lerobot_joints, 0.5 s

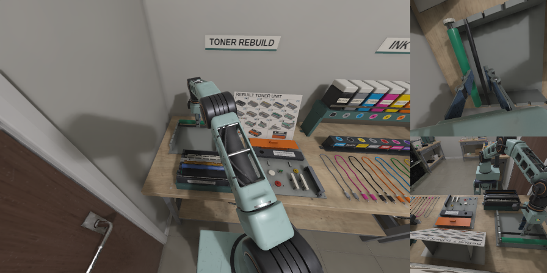R joints -24 62 -8 46 3 63 -70, 710 243 990, 18 -1 -98, -98 -1 -18, 32. Torso joints 422. Base. Camera 2 142 1561, 71 6 -70, 8 -100 0
{"j1.pos": -24.4, "j2.pos": 61.6, "j3.pos": -7.9, "j4.pos": 46.1, "j5.pos": 2.9, "j6.pos": 63.3, "j7.pos": -70.2, "grip.pos": 23, "t1.pos": 422.1, "forward.pos": 0.0, "left.pos": 0.0, "turn_left.pos": 0.0}

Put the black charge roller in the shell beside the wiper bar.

{"j1.pos": -24.1, "j2.pos": 61.8, "j3.pos": -7.6, "j4.pos": 47.6, "j5.pos": 3.1, "j6.pos": 60.5, "j7.pos": -70.3, "grip.pos": 17, "t1.pos": 422.0, "forward.pos": -0.1, "left.pos": 0.0, "turn_left.pos": 0.0}
